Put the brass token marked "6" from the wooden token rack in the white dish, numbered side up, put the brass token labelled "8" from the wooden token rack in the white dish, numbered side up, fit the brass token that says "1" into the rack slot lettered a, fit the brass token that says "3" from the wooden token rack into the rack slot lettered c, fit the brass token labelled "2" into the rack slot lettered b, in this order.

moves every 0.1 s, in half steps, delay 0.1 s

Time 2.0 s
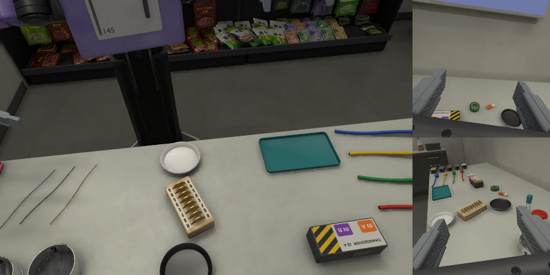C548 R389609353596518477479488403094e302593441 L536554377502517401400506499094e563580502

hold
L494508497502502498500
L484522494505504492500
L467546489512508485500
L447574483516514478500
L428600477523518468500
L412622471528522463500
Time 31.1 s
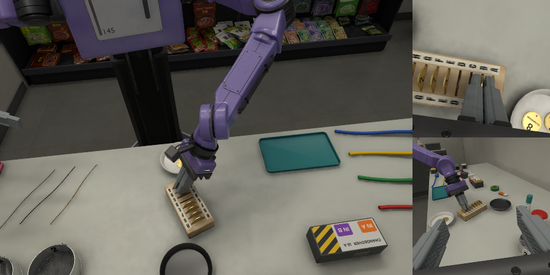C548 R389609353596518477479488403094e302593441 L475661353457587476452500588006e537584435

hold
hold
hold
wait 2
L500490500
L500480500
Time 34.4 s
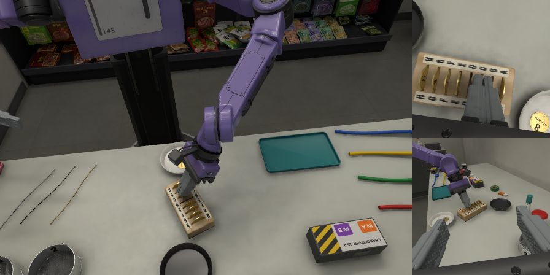C548 R389609353596518477479488403094e302593441 L477660350456587476452500588001e536585434

hold
hold
L500500500
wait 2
L500500500500500500510
L500500500500500500507
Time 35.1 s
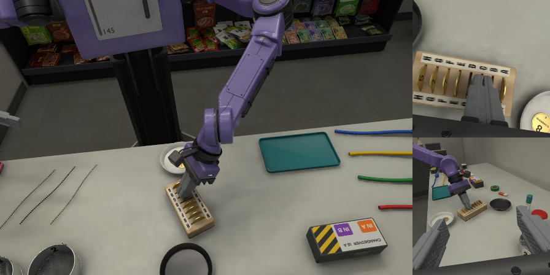C548 R389609353596518477479488403094e302593441 L477661350456587476452500588001e536585434

hold
hold
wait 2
L500492500
L500484500
L500472500
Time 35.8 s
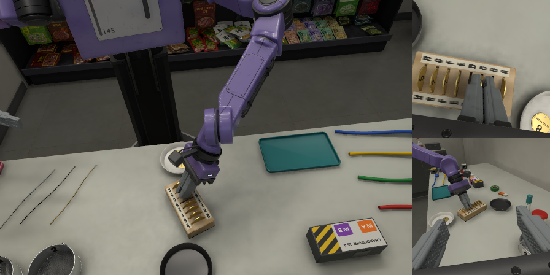C548 R389609353596518477479488403094e302593441 L477661350456587476452500588006e536585434

L502466498
L510468483
L520476464
L530488441500500502500
L537498429
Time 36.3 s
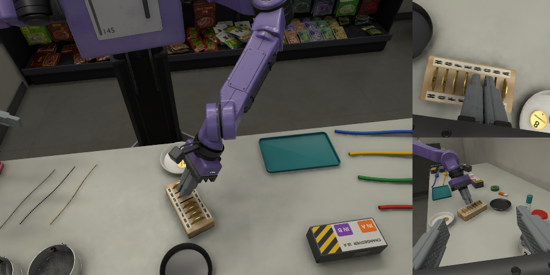C548 R389609353596518477479488403094e302593441 L478656348456587476452500588006e536583434

L537506433498500504500
L529510449
L517508470
hold
hold
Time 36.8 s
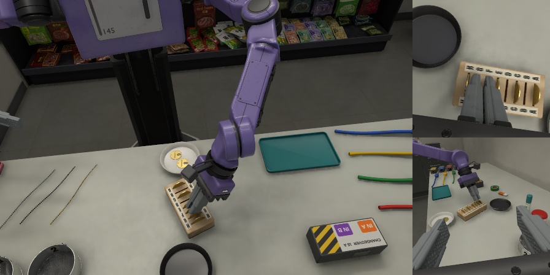C548 R389609352596518477479488403094e302593441 L485656336455586475452500588006e529588429

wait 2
L500506498
L500512498
L500520498
L500524500
L502520500
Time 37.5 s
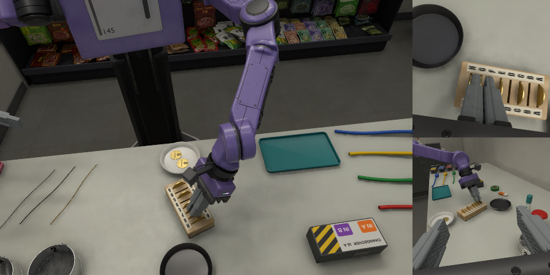C548 R389609353596518477479488403094e302593441 L485658336455586475452500588006e528589428

L502514500
L500508500
L500504500
hold
L500500500500500500494
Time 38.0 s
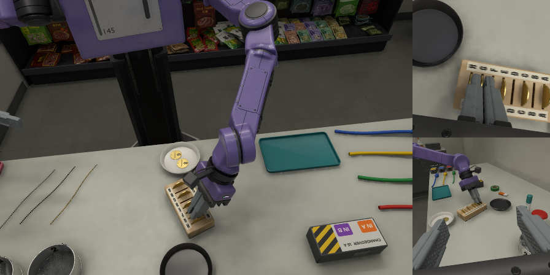C548 R389609353596518477479488403094e302593441 L485661336455586475452500588006e527591428

hold
hold
hold
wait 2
L500490500
L500482500
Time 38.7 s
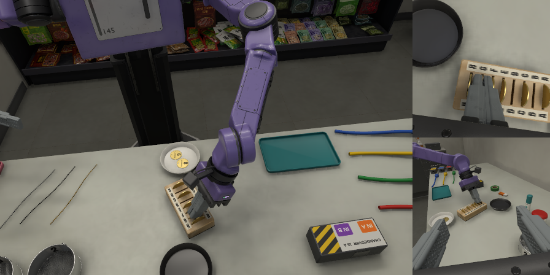C548 R389609353596518477479488403094e302593441 L485661336455586475452500588001e527591428

L502468500
L502460502
L500456500
L498456504
L490462519
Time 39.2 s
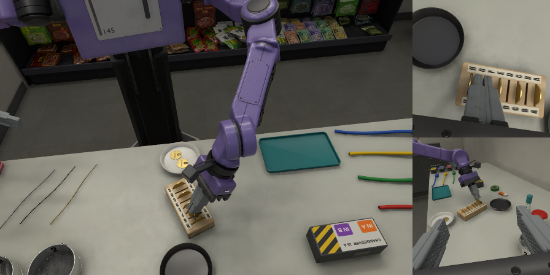C548 R389609353596518477479488403094e302593441 L485654336455586475452500588001e528588429

L480468538
L468478563502500498500
L458488582502500496500
L455504584
L461518572
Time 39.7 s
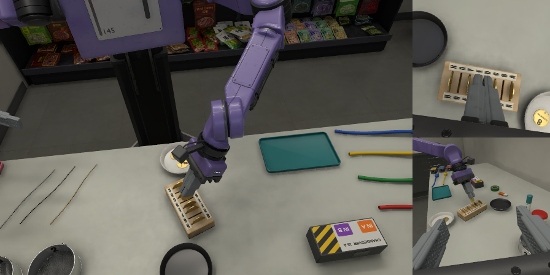C548 R389609353596518477479488403094e302593441 L481650343456586475452501588001e535582433

L473528550
L485534529502500500500
L495528514
hold
hold
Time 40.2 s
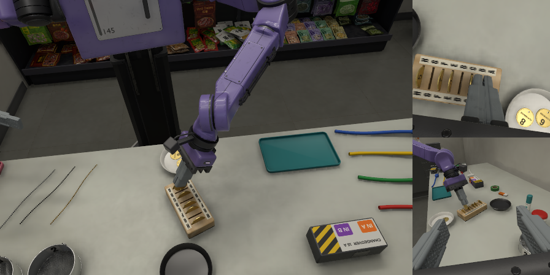C548 R389609352596518477479488403094e302593441 L475655353456587476452500588001e538582436

hold
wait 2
L500504500
L498508502
L498514502
L500516502
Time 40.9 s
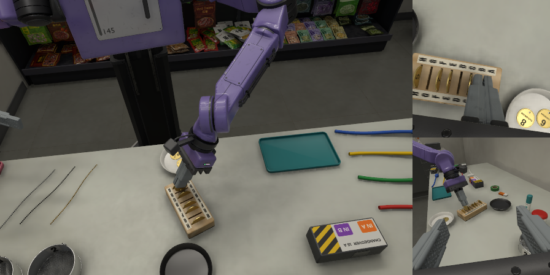C548 R389609353596518477479488403094e302593441 L475656353456587476452500588001e538582436

L500516500
L500516500
L500514500
L500514500
L500514500
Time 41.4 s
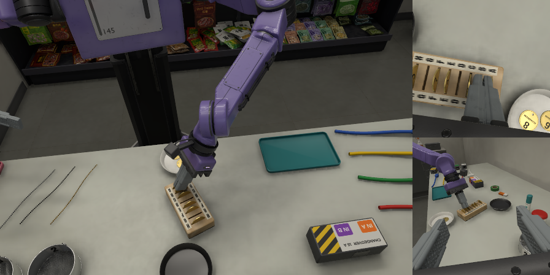C548 R389609353596518477479488403094e302593441 L475659353456587476452500588001e538584436

L500514500
hold
L500506500
hold
hold
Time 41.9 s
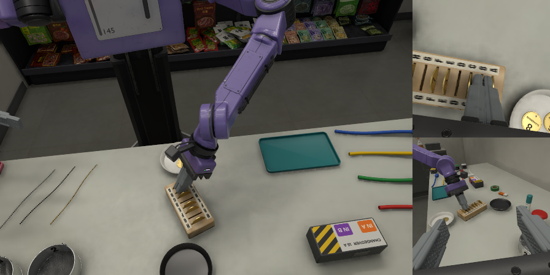C548 R389609353596518477479488403094e302593441 L475661353456587476452500588001e538585435

hold
L500502502500500500510
L500502500500500500507
hold
L500500500
hold
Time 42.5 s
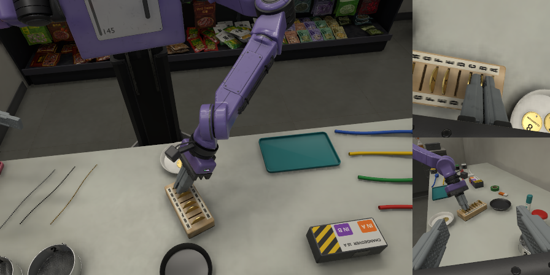C548 R389609353596518477479488403094e302593441 L475661353456587476452500588006e538585435

hold
L502492500
L502482500e500484500
L500470500
L500462502
L502450504
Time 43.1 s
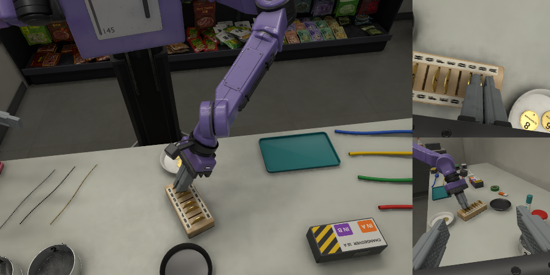C548 R389609353596518477479488403094e302593441 L475658353456587476452500588006e538583435

L507440511500500500540
L519426530500500500540
L535418552500500500540
L547412573500500500540
L554410584500500500540
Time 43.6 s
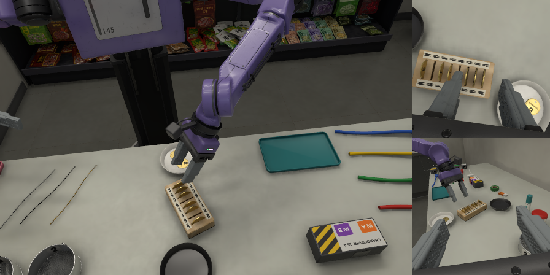C548 R389609352596518477479488403094e302592441 L478646358457587476452501588066e542577440

L554416584502502500512
L549426577502502500500
L538444560
L528460545
hold
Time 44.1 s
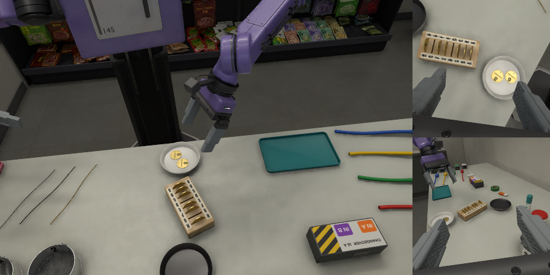C548 R389609353596518477479488403094e302592441 L488631373456587475452501588093e553570456

L509490513
hold
L500498502
hold
hold
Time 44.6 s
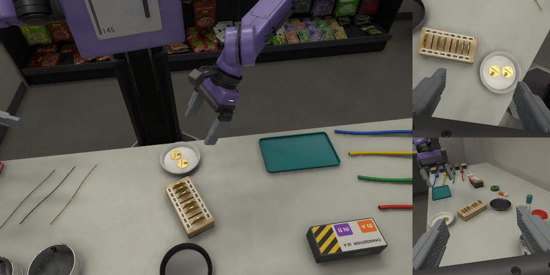C548 R389609352596518477479488403094e302592441 L489629375456587476452500588093e555569460

hold
hold
hold
hold
hold
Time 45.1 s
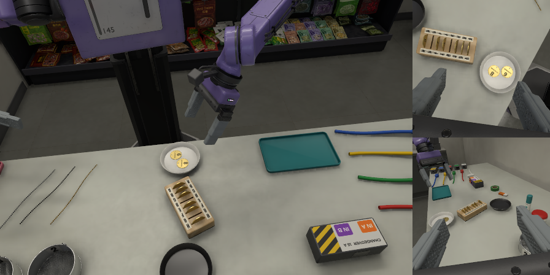C548 R389609353596518477479488403094e302592441 L489629375456587476452500588093e555569460

done
